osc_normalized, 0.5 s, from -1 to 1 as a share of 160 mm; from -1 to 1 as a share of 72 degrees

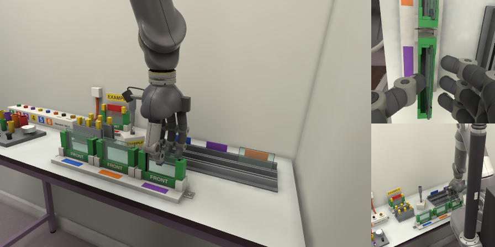R 486 12 94, 11 3 -99, 95 28 12, 18, tips 0 -22 175, 30 19 178, 0 19 178, -30 19 178. Camera 120 -325 328, 76 58 -30, 62 -78 7

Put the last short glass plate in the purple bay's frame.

[0.004, -0.003, 0.143, 0.000, 0.000, -0.011, 0.79, 0.000, 0.012, 0.001, 0.000, -0.010, 0.003, 0.000, -0.009, 0.000, 0.000, -0.007, 0.000]
